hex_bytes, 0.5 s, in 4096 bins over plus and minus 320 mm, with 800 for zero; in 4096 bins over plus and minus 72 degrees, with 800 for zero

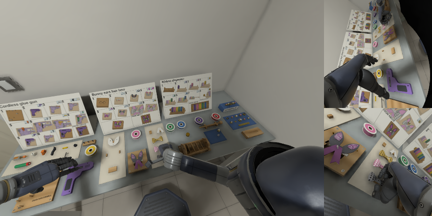R 8 678 232, 3 99 -11, -26 11 96, 10, tips 17 29 107, 18 65 108, 6 43 74, -10 40 66, -22 39 60. L -413 509 95, -24 95 21, -75 -4 -66, 96, tips 15 12 123, 21 -106 124, 4 -106 125, -13 -107 122, -28 -104 102. Base. Camera 688, 0 73 69, 100 0 0

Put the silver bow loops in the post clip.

800802817800800800FD28008208058027CA801800800800800800800800800800800800800800800800000800800800800800800800800800800800800800800800800800800
